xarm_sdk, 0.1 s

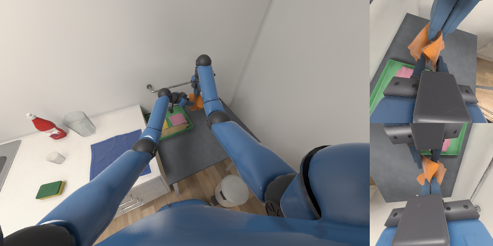R 732 -201 1105, 13 6 -99, 88 44 14, 6. L 715 -162 1054, 28 -73 -62, -93 -36 0, 30. Base. Head -10 52. Camera 105 -13 1631, 60 -11 -79, -17 -98 0
right.set_servo_cartesian([731.9, -201.0, 1105.1, 171.7, 0.0, 116.6])
right.set_gripper_position(56)
left.set_servo_cartesian([715.2, -161.6, 1053.5, -179.7, -51.8, -69.3])
left.set_gripper_position(273)
base.move(0.0, 0.0, 0.0)
head.move(-10.1, 52.1)

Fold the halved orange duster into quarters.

right.set_servo_cartesian([731.8, -200.9, 1105.2, 171.7, 0.0, 116.6])
right.set_gripper_position(50)
left.set_servo_cartesian([715.2, -161.6, 1053.4, -179.7, -51.8, -69.4])
left.set_gripper_position(240)
base.move(-0.2, -0.1, 0.0)
